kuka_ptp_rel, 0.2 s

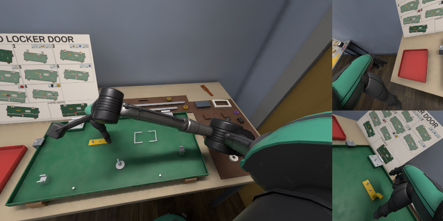R joints 47 25 -53 119 19 -89 50, 473 -4 113, 10 5 -99, 97 21 11, 71, tips 15 -11 123, 16 105 124, 6 44 78, -10 40 66, -21 39 60. L joints 70 106 -49 131 78 -73 51, 399 399 260, 1 -1 -100, -94 -34 -1, 96, tips 15 12 123, 21 -106 124, 4 -106 125, -13 -107 122, -28 -104 102. Torso joints 266. Base. Head -30 40. Camera 118 -42 498, 60 -38 -70, -49 -87 5

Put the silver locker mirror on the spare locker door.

R: GRIP(71.7)
R: SET_middle({middle_x -0.2, middle_y 0.0, middle_z -2.0})
